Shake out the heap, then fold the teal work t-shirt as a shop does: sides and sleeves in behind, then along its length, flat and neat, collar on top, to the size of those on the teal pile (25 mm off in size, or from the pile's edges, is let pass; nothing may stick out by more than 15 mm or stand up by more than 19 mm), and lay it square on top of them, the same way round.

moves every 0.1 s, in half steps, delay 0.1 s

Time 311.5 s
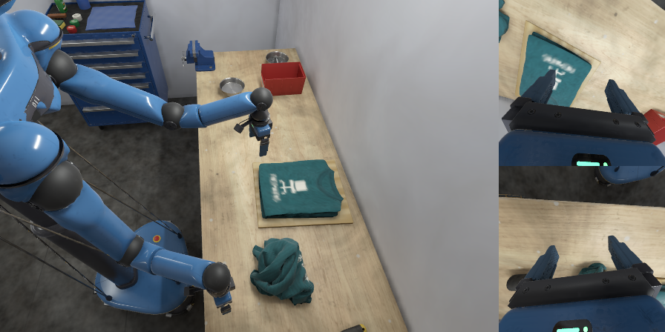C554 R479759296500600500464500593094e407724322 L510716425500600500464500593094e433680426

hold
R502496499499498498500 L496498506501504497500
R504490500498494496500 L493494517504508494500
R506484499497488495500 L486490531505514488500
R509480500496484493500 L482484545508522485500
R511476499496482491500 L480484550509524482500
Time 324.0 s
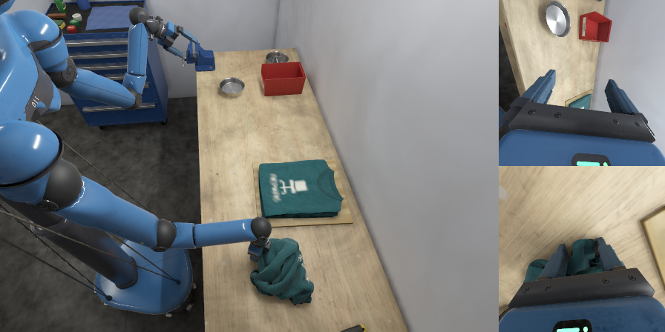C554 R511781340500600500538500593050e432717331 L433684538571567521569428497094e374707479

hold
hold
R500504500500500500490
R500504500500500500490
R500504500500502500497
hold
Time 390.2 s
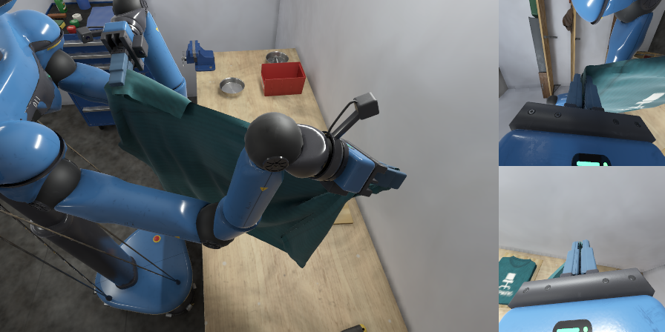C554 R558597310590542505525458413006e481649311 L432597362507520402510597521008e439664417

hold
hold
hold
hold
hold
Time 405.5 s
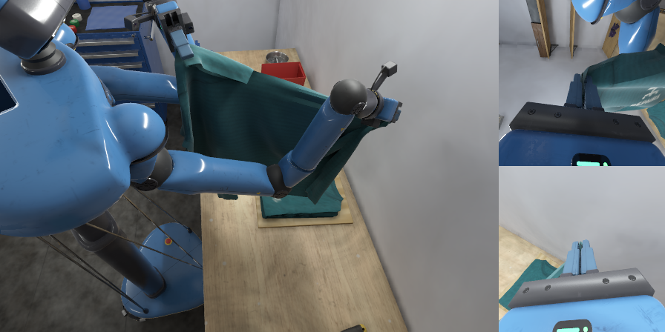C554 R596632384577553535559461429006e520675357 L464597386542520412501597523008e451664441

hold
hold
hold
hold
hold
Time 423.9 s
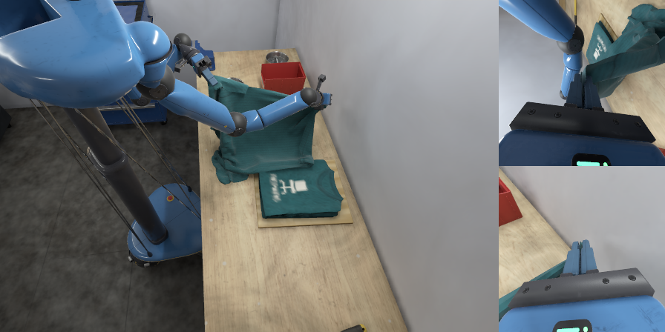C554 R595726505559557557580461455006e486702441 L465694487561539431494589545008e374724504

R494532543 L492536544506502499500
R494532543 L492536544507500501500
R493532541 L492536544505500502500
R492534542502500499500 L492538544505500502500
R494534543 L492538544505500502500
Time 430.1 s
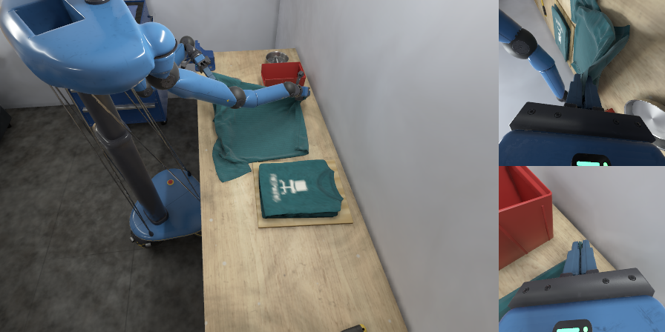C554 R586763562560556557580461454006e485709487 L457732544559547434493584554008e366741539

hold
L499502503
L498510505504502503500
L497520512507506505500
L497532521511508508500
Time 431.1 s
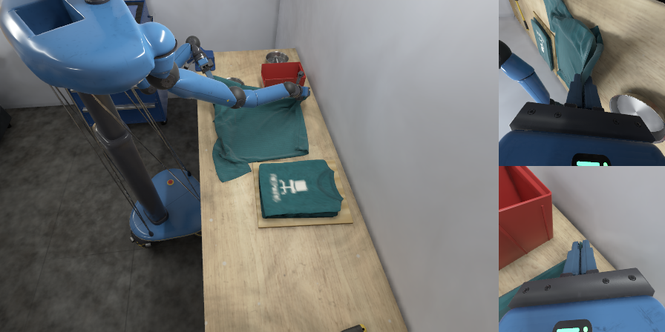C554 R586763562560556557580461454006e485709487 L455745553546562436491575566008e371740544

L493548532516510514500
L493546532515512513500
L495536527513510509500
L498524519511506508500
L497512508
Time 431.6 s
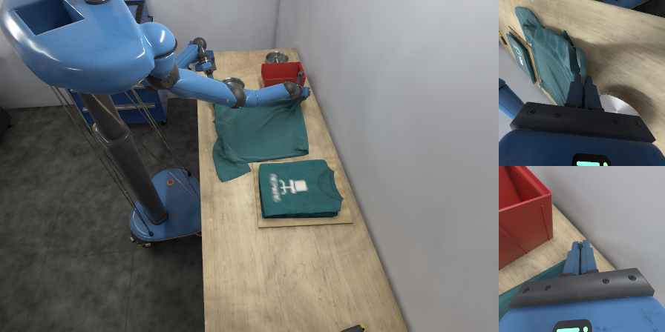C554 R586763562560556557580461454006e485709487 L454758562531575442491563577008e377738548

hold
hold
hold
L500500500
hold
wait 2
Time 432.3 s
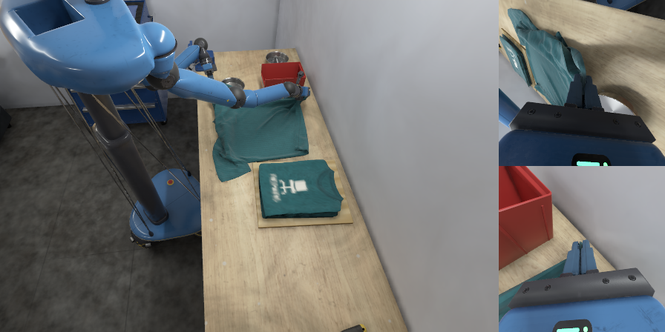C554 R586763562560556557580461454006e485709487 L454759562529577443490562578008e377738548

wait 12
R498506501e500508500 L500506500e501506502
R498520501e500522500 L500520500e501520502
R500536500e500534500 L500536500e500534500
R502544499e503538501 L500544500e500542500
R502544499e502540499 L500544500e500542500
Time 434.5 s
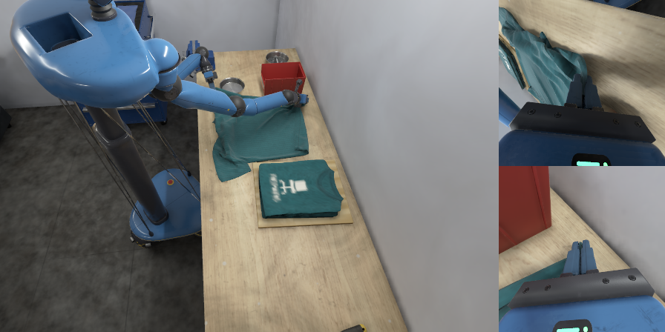C554 R586775562561556557580461454006e485722487 L454772563529576443490562578008e377750549

hold
hold
hold
R499500498500500500540
hold
hold
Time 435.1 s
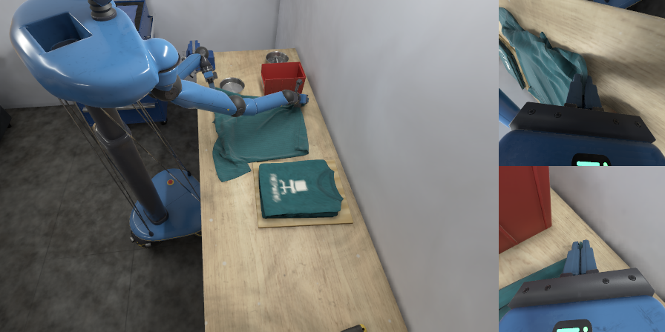C554 R586775562560556557580461454006e485722487 L454772562529577443490562578008e377750548

hold
hold
hold
hold
hold
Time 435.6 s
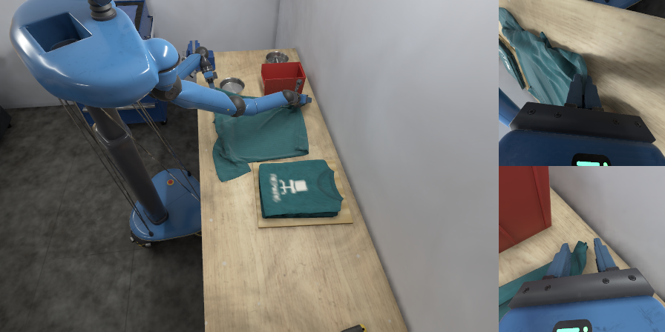C554 R586775562561556557580461454046e485722487 L454772562529577443490562578008e377750548

R498500501
hold
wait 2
R494486496500500500505
R488470490500500500513
R483452484
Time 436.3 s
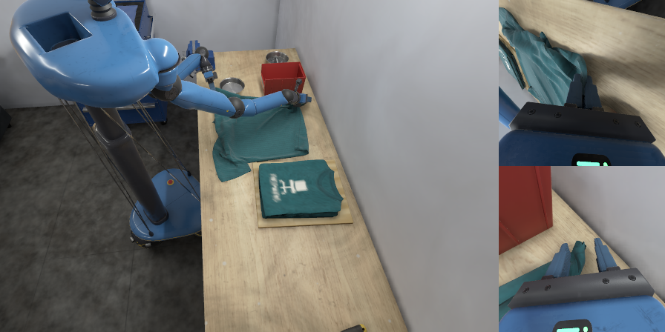C554 R585773561560556557580461454046e484724487 L454772562529577443490562578008e377750548

R478440477500500500521
R475436476498502501500
R477436476497502504504
R478438473495504507500
R479440470492506511504
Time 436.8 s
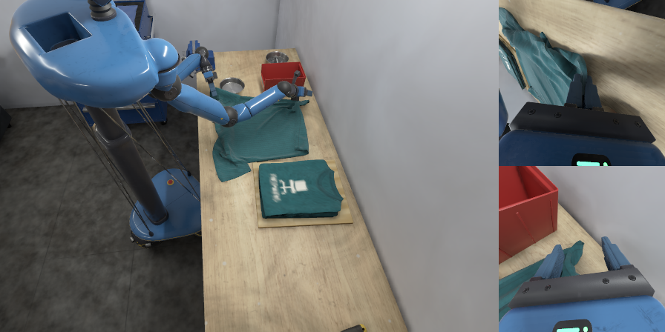C554 R578755554560559554580462453072e476733481 L454772562529576443490562578008e377750548

R480438472491506513500
R479440470489508514504
R480440468489508514500
R480438468491506513504
R480438468491506513500
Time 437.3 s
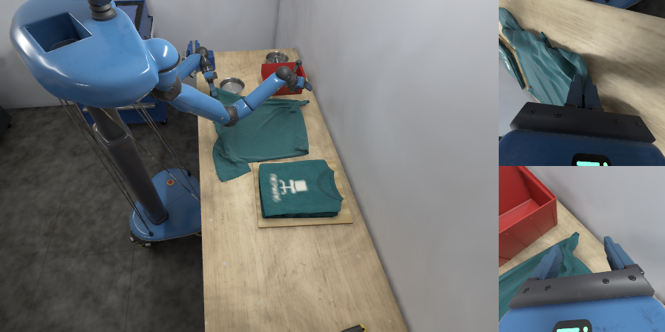C554 R573741546556570545581467451084e477732481 L454772562529576443490562578008e377750548

R481440465489508514504
R482440464488508512500
R482440462488506512504
R482440462489506514500
R483440461491508513500
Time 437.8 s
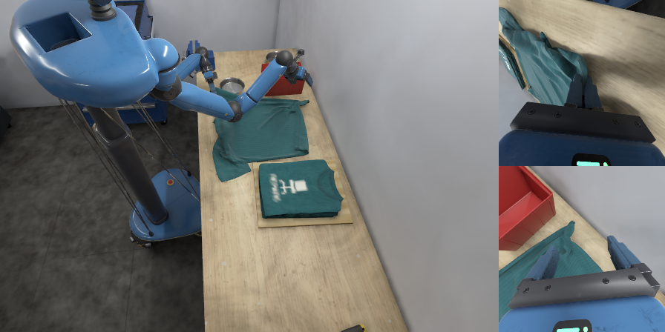C554 R568725536550580535581472449092e483727483 L454772562529576443490562578008e377750548

R489452468492506511500
R491466478493504508500
R497482488
R498494496
R500498500
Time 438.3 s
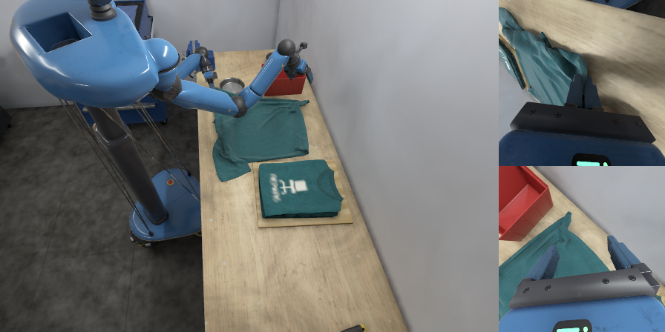C554 R565715529545585528581475446092e488721485 L454772562529577443490562578008e377750548

hold
hold
hold
L500500500500500500534
hold
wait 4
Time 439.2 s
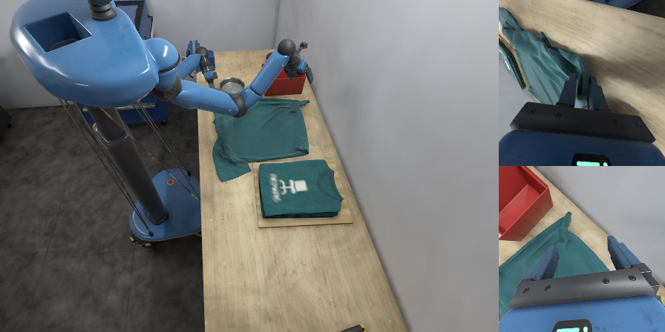C554 R565715529545585528581475447092e488720485 L454772562529576443490562578031e377750548

hold
hold
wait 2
L495474513500492491516
L493450526499486480533
L490440529498484479500
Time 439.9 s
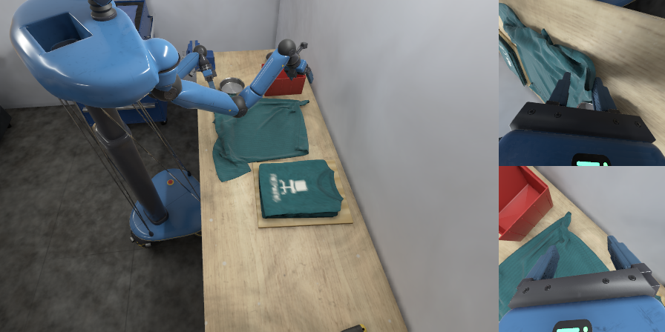C554 R565715529545585528581475447092e488720485 L454768565535575444490562577042e376750548

L491446527499484480500
L495466518500490487500
hold
hold
hold
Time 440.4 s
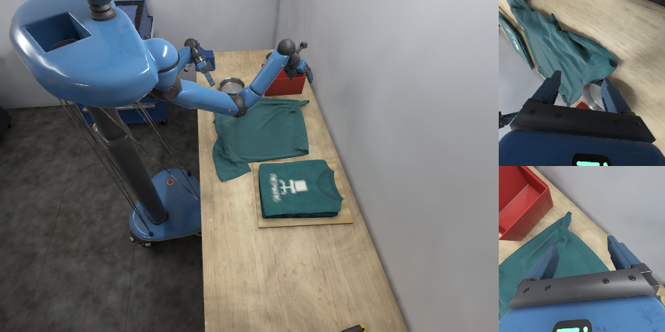C554 R565715529545585528581475447092e488720485 L452759569549570448491564576075e372751549

hold
hold
hold
hold
R500496500 L500496500
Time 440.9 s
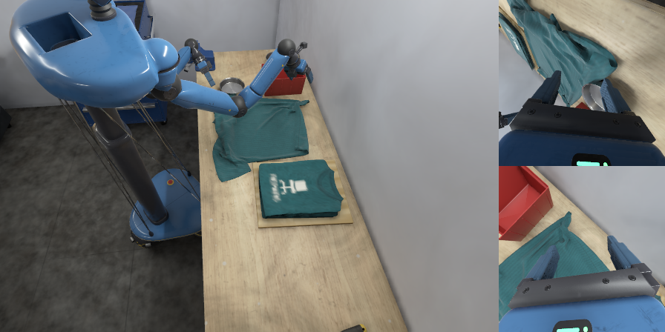C554 R565715529545585528581475447092e488720485 L452759569549570448491564576075e372751549

R500488500e500486500 L500488500e500488500
R500476500e500474500 L500476500e499474498
R499464498e500462500 L499464498e499464498
R497454499e503456501 L499454498e500460500
R497446499e505452502 L499448498e502458504
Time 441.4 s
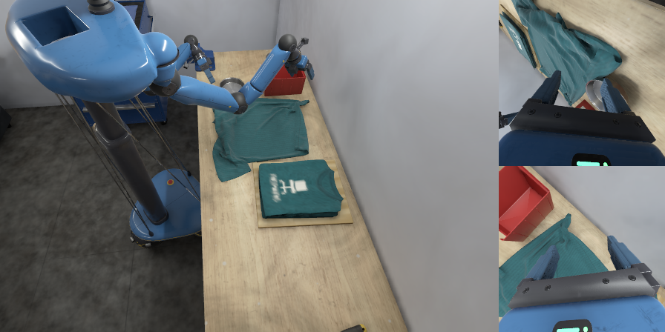C554 R565709529545585528581475447092e488715485 L452752569549570448491564576075e372746549

R500450500e504454503 L500450500e502458504
R500458500e503456501 L500456500e501458502
R500460500e500458500 L500460500e500460500
R500460500e500460500 L500460500e500460500
R499462498e500460500 L500462500e500460500
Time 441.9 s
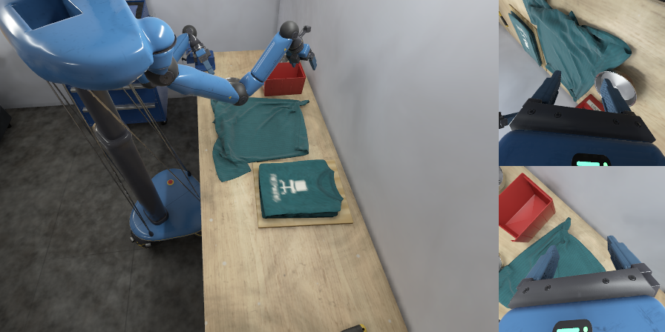C554 R565696530545585528581475447092e489703485 L452740569549570448491564576075e372735549

R497458499e500460500 L498458501e500460500
R498458501e500458500 L498458501e500460500
R500460500e500460500 L500460500e499460498
R500462500e500460500 L500462500e499460498
R500462500e500460500 L499460498e499460498
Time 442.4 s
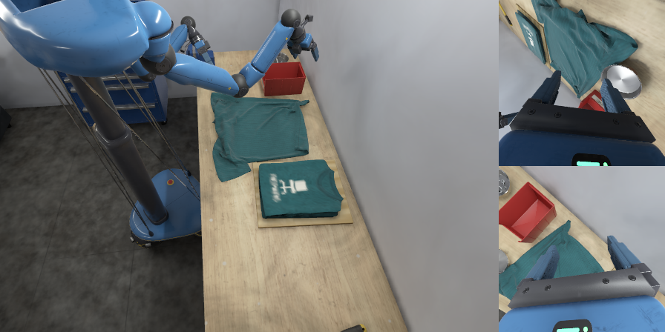C554 R565685529545585528581475447092e489692485 L452729569549570448491564576075e372723549

R500458500e500458500 L500458500e500460500
R499462498e499462498 L500464500e499460498
R499472498e496468497 L500474500e496462495
R500486500e496482497 L499486498e496478497
R500496500
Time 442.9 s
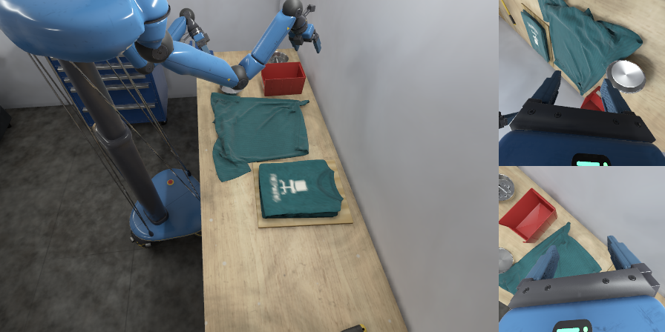C554 R565676529545585528581475447092e488682485 L452719569549570448491564576075e372712549

hold
hold
hold
R496500497
R487510486501504502500
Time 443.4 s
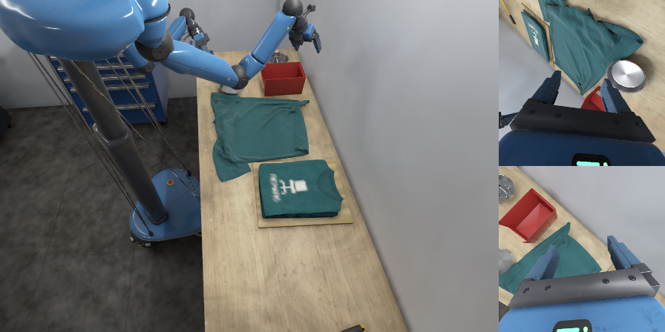C554 R565676529545585528581475447092e488681485 L452720569549570448491564576075e372712549

R476524474504510505500
R462540458507516505500
R451552446508520507500
R446556440506520508500
R446554440506520508500
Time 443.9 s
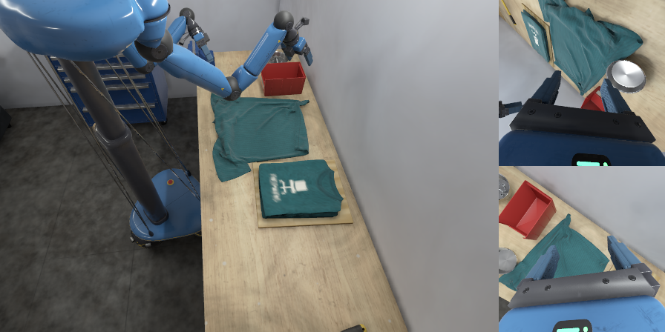C554 R556686519545585527574482435092e481691479 L452719569549570448491564576075e372712549

R445554438506522508500
R443554439506522508500
R443552439508520507500
R443550439509520509500
R443548439507520510500
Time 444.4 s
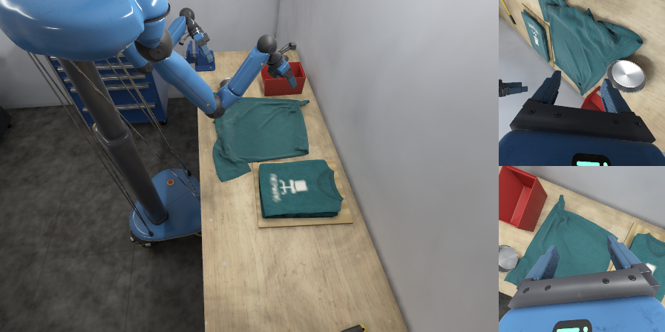C554 R540701502544587524561492421092e465705467 L452719569549570448491564576075e372712549

R443548439504518509500
R441546438500512509500
R441544438498510510500
R441544438499510512500
R438544437499508512500
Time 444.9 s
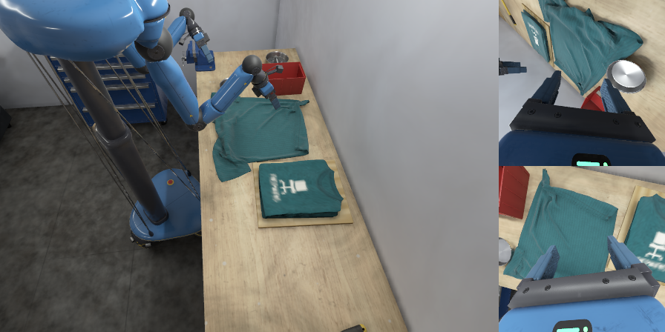C554 R523715483538590520549499413092e442714455 L452719569549570448491564576075e372712549

R437544435499508512500
R437542435499508512500
R437540435498508510500
R437538435498508510500
R437538435501508511500
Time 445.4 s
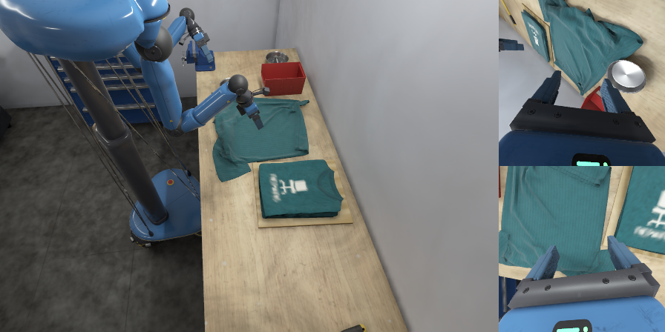C554 R507725467531593518543503410092e425716450 L452719569549570448491564576075e372712549

R444532445500508509500
R469518468
R491506491
hold
hold
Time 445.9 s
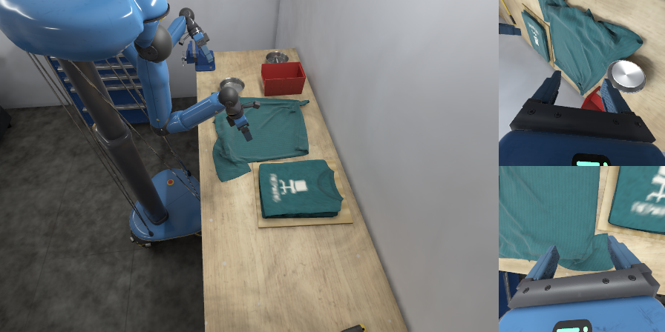C554 R498731458528595516539505408092e412715450 L452719569549570448491564576075e372712549

hold
hold
B500501497
B498504488
B496509475
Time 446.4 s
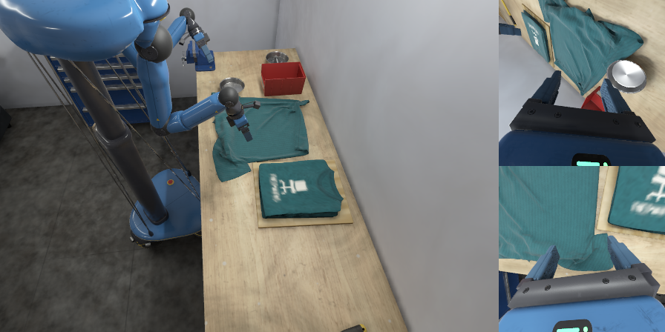C554 R497731456528595516537505407092e411715450 L453719568548570447492564577075e372712549

R497498499 B494513462
R496496500500500500500 B492516451
B491520442
B490523434
B490524429
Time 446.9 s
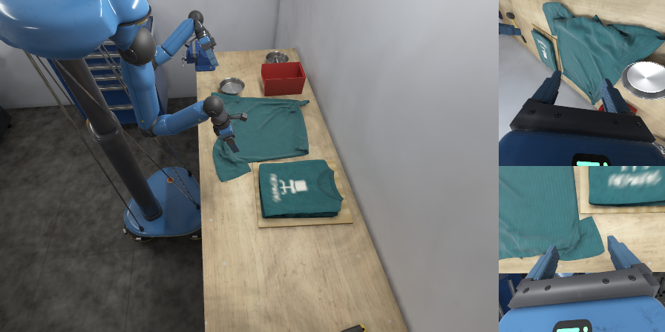C554 R483731439530595511521505402092e400715448 L459719557538570440505564577075e376712552

B490524426
L501500502 B490525426
B489524429
R500500500 B490522434
B491520440
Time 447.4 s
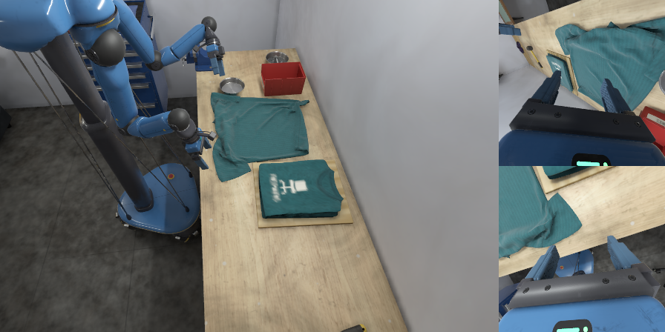C554 R456731418532595502493505400092e379715449 L465719538520570431526564572075e384712555

B493517449
B494513460
B496509473
B498505486
hold
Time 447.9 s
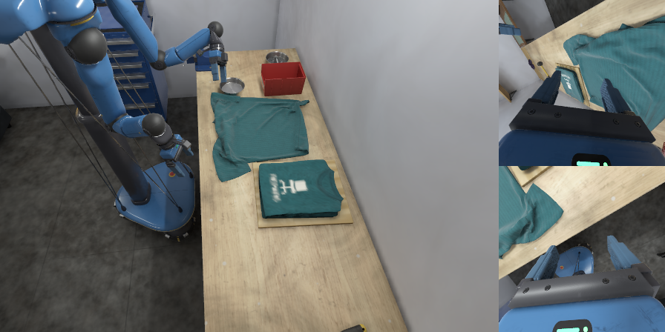C554 R439731410532595497478505403092e365715453 L466719527509570429537564568075e389712557

hold
hold
hold
hold
hold
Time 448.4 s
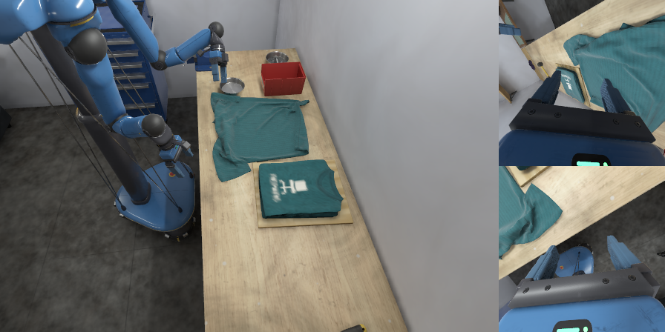C554 R439731409532595497478505403092e365715453 L467719527509570429537564568075e390712557

R502500508498494501500 L498502505505500497500
R505502515497486504500 L497508508510502493500
R509502522495478504500 L496512511516504488500
R510504529495472504500 L495516513522504485500
R509506531495470504500 L494516516523504484500
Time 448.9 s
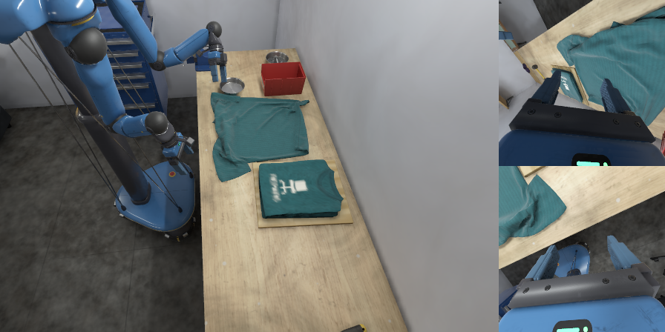C554 R440731413529596498490501401092e365715452 L466721529513575436542554572075e388712556

R510506533495468504496 L495518518523504484500
R511508532494468505500 L495520518523504484500
R511510532494470505495 L495520518523504484500
R511512532495470504500 L494520516524504486500
R510512533496470506500 L495520518524504486500
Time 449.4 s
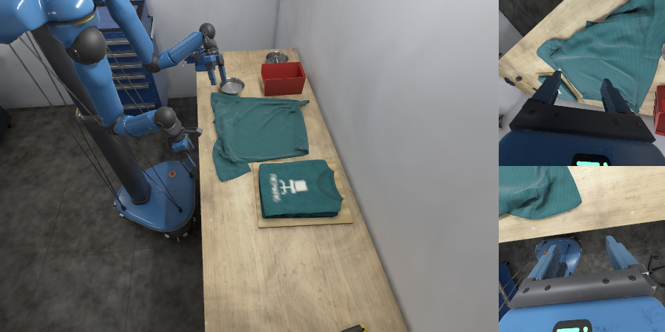C554 R443734422524597501520496402087e364715450 L465727534523585453552530580075e382714554

R509512531495470507500 L493520517523504484500
R510512531494470505496 L493520517523504484500
R510514533495468504500 L494522519523504484500
R510514533495470504500 L494522519523506484500
R510516533495470504500 L494522519523506484500
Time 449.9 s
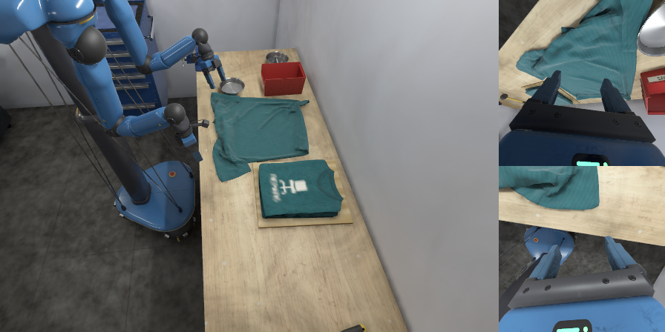C554 R446738431518598502548493413083e365715448 L463733539534590472558503582075e372715553

R512516534495470504496 L493522517523504484500
R512516534495470504500 L493524517521506488500
R511514532495468504497 L490524516517512494496
R510516533496468506500 L487526515513518505500
R510520535498470505497 L487526515512522510493
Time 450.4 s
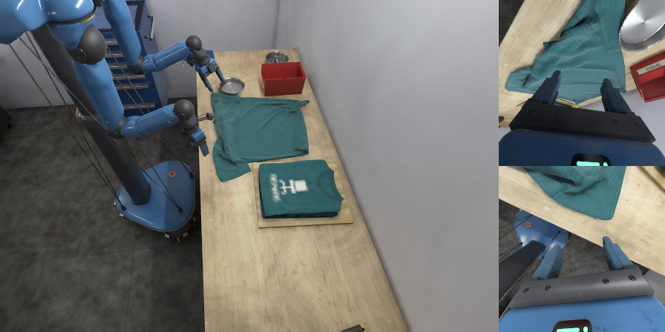C554 R449742441513599502572492431076e368716446 L460739543541590486564482575075e362716552

R512522534499470503500 L486528513511524513500
R512522534497468504497 L485530514511522513492
R510524535497468504500 L485530514511522513500
R510526533499470503497 L483532515509524514497
R510528533499470503500 L483532515509524514500
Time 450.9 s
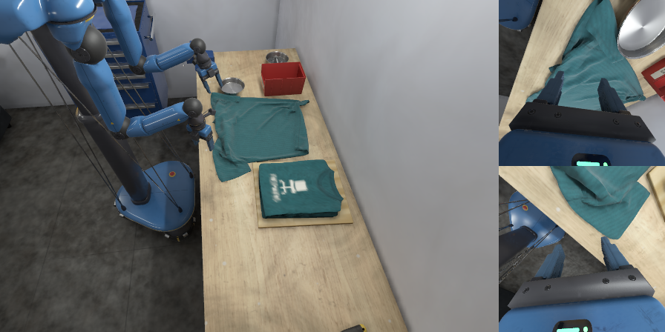C554 R452749450508600502589494456066e371716445 L457748547527595488581484557062e364716552

R512530534497468504497 L483532515511524513497
R512532534497468504500 L483534515511524513500
R512532534497470504497 L483536515511524513497
R510534535497470504500 L483536515511524513500
R510534535497468504497 L481536516511522513497
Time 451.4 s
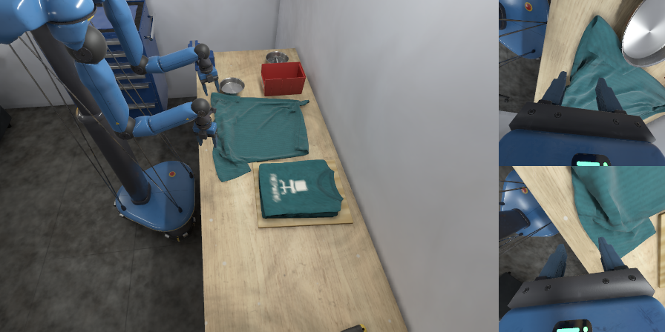C554 R455757460504600501599496484061e375716445 L452757551513599492593491535056e366716552

R510534535500468504500 L482536518511522513500
R512534534500470504500 L481536516508524512500
R509530527499476503500 L485530514507518510500
R505520520498482501500 L489520510506512508500
R503510510 L495510504504508505500
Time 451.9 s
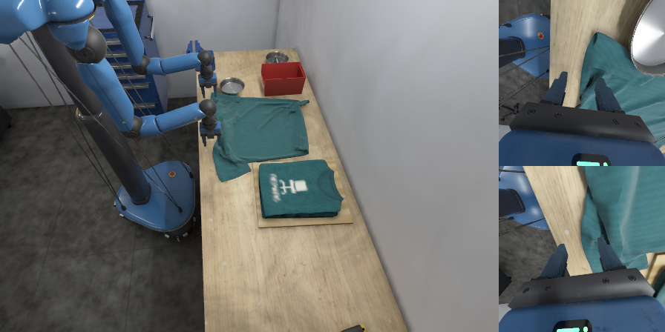C554 R458767468500600500599500511058e381716447 L447767556501600499599499516053e367716552

R499502503500498500500
hold
hold
R500500500
hold
R500504500500500500497 L500504500500500500497
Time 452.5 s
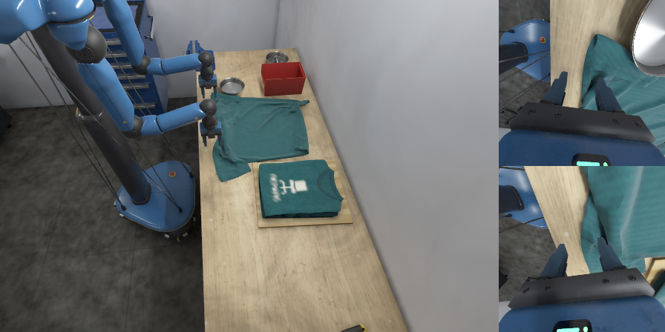C554 R458767469500600500599500513058e381716447 L447768556500600500599500513053e368716552

R501512502 L501510497
R501522502 L504520494
R504528503500500500496 L505530491499498498500
R503534505500500500497 L504534489499498498494
R503536505 L505536488
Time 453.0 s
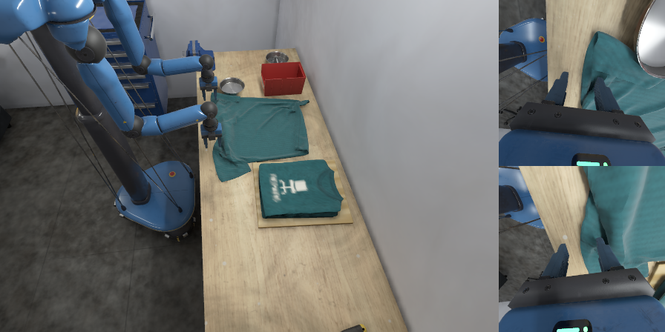C554 R459773470500600500599500513052e382716447 L448773554500600500599500514044e368716552

R502532504 L506532490
R502524504 L504524494
R501514502 L501514497
R500506500
hold
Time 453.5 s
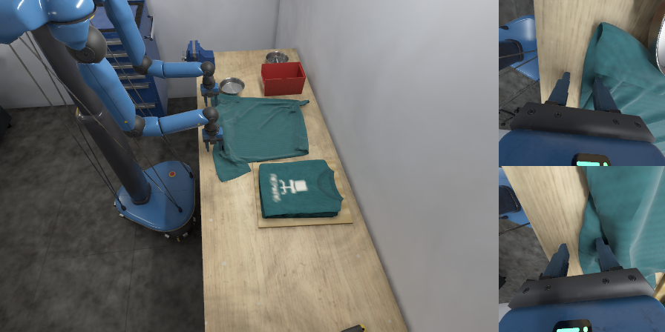C554 R459780471500600500599500513052e383716447 L449780553500600500599500514044e369716552

hold
L500500500
R500502500 L500502500
hold
R500502500 L500502500
R500502500500500500482 L500502500500500500484
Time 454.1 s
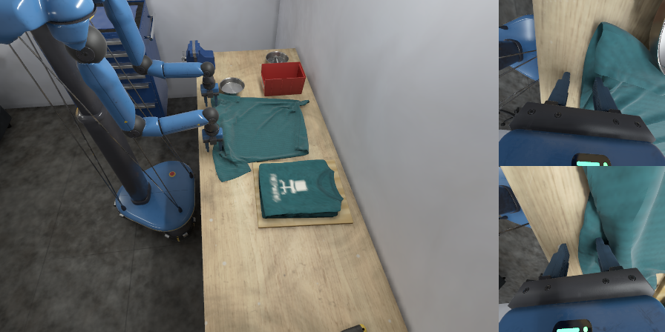C554 R459780471500600500599500513052e383716447 L449780553500600500599500514044e369716552

hold
hold
hold
R500500500500500500483 L500502500500500500486
hold
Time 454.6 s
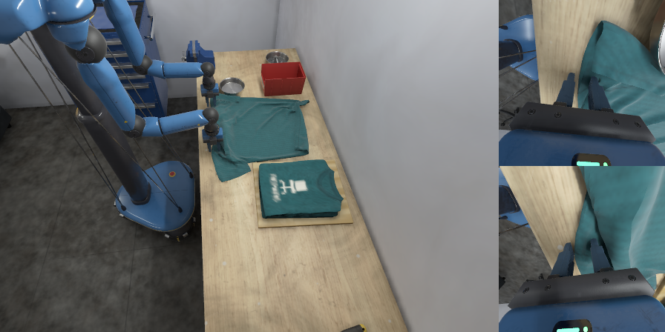C554 R459780471500600500599500513034e383716447 L449780553500600500599500514028e369716552

R498502501
R498504501
R500504500501500502492 L497502499500500500493
R500504500501500502492 L500504500500500500493
R497504499500500500495 L500504500500500500495
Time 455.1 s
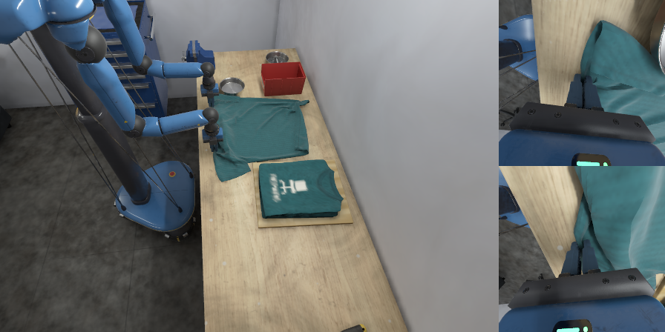C554 R459780471500600500599500513008e383716447 L449780553501600500599499514005e369716552

hold
hold
R500504500
L500504500
hold
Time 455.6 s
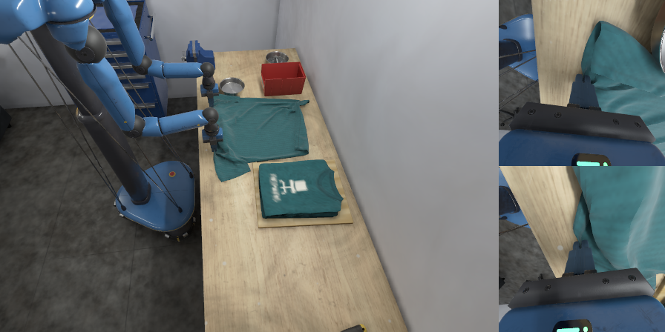C554 R459781471501600500599499513003e383716447 L449780553501600500599499514002e369716552

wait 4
R497496499500500500500 L498496501
R495484498500500496500 L494484501501502497500
R492470497501500493500 L491470500503502492500
R487462495502500490500 L489460501502500490500
R487458495501500488500 L487458502502500490500
